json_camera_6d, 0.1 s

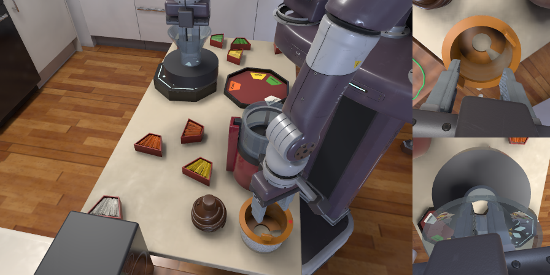R -39 -218 722, 1 69 73, -100 -6 7, 18. L 137 152 624, 0 69 72, 90 -32 30, 54. Base. Camera 678, 0 -69 -72
{"right": {"position": [-0.039, -0.218, 0.722], "rotation": [-0.092, 0.726, -0.682, -0.996, -0.061, 0.069], "gripper": 0.018}, "left": {"position": [0.137, 0.152, 0.624], "rotation": [-0.435, -0.650, 0.623, 0.900, -0.317, 0.299], "gripper": 0.054}, "base": [0.000, 0.000, 0.000]}

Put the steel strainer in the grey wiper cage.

{"right": {"position": [-0.039, -0.218, 0.722], "rotation": [-0.092, 0.726, -0.682, -0.996, -0.061, 0.069], "gripper": 0.022}, "left": {"position": [0.135, 0.170, 0.647], "rotation": [-0.435, -0.651, 0.622, 0.900, -0.315, 0.300], "gripper": 0.054}, "base": [0.000, 0.000, 0.000]}
